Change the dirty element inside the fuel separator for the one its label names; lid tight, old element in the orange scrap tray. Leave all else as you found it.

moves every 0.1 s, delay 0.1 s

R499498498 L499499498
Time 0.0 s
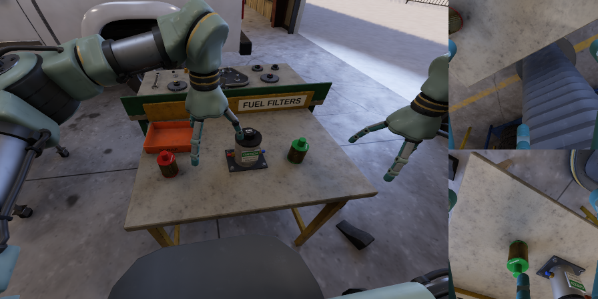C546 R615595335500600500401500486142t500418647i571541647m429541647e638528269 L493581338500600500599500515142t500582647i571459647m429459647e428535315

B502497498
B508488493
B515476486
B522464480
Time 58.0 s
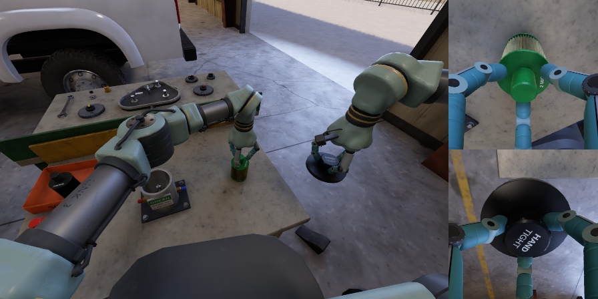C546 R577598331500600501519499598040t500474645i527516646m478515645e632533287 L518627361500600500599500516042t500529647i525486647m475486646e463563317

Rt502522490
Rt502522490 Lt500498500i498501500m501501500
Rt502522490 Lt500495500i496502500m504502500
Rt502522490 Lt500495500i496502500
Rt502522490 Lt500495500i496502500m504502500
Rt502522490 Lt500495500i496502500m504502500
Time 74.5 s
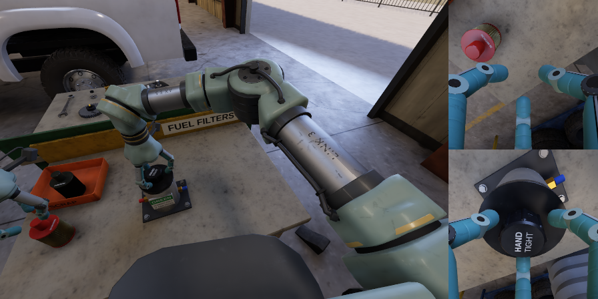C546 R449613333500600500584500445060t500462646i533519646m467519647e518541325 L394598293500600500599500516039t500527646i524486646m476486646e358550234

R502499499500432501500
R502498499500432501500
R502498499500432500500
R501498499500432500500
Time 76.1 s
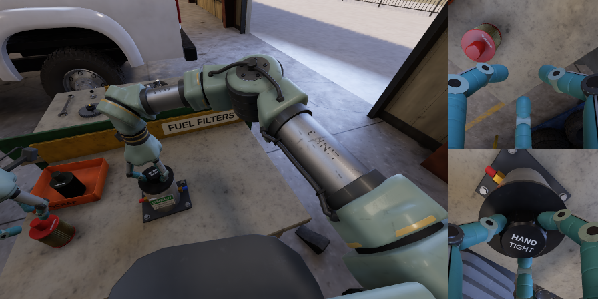C546 R449614333500600499592500540040t500472646i526511645m476516646e518539324 L394598293500600500599500516039t500527646i524486646m476486646e358550234

R503497499501572500500i460484473
R503497499500571500500
R503497499500571500500
R503497499500571500500
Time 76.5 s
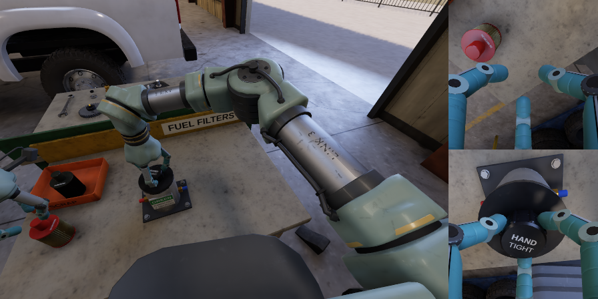C546 R449614333500600500591500458040t500472646i525511645m476516646e518541325 L394598293500600500599500516039t500527646i524486646m476486646e358550234

R502497498501572500500e499510501
R502497498501572500500i460485473m537473470
R502497498500572500500
R502497498500571500500
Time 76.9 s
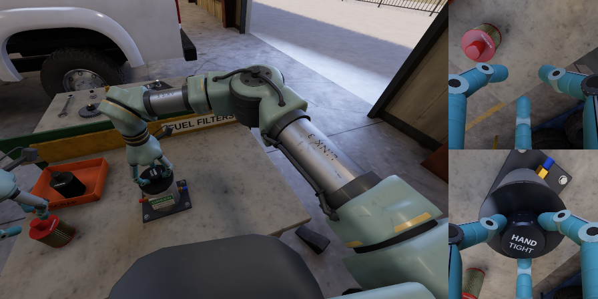C546 R449614333500600500530500405040t500472645i525512645m475516646e519543326 L394598293500600500599500516039t500527646i524486646m476486646e358550234

R501497498500571500500
R501497498500571500500
R501497499500572500500
R501497499500572500500
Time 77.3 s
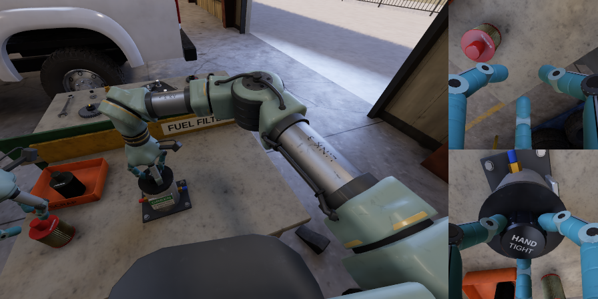C546 R449614333500600500449500414040t500472645i524512645m475516646e519546326 L394598293500600500599500516039t500527646i524486646m476486646e358550234

R501497499500572499500t500531483i460485473m537472470
R501497500500571499500
R501497500500567500500t500524488i468488481m531479480
R501497501500549500500t500509497i488496496m512492496
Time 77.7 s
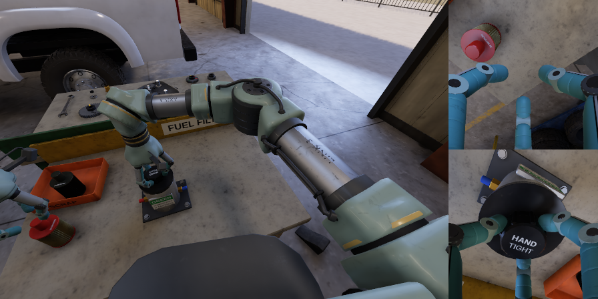C546 R449614333500600500402500480040t500472645i524513645m474515646e519549327 L394598293500600500599500516039t500527646i524486646m476486646e358550234

R501497501500527500500t500499500i501500500m500501500
Rt500498500i502501500m499501500
Rt500497500i501502500m497501500
Rt500497500i501502500m496501500
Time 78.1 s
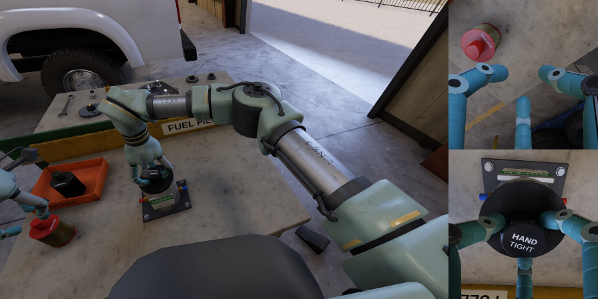C546 R449614333500600500401500513046t500469646i528513646m474518646e519551327 L394598293500600500599500516039t500527646i524486646m476486646e358550234

Rt500494500i504505500m494502500
Ri505506500
Rt500496501i504506500
R502499498i502502500m499500500
